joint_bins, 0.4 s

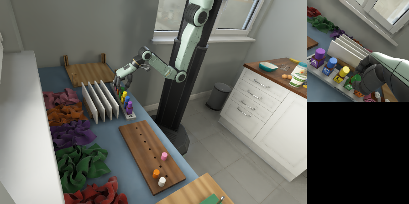R joints 42 -4 130 0 -86 1, 417 -281 99, 3 -2 -100, 73 -69 4, 15, tips 20 39 148, 31 74 150, 8 73 149, -14 52 67. Torso joints 630. Base. Camera 1262 152 709, -79 -20 -58, -36 92 17

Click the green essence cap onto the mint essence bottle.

128 126 123 128 135 128 1 128 128 128 128 128 128 128 128 128 128 128 128 128 128 128 128
